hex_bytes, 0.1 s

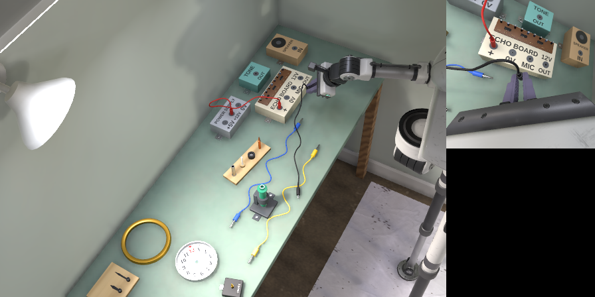R 156 1563 1376, -51 78 36, 9 -37 93, 10. Base. Camera 1669, -8 81 59, 100 10 0

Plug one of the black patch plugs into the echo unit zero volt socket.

85E7F68477E383B93EFFF800800800
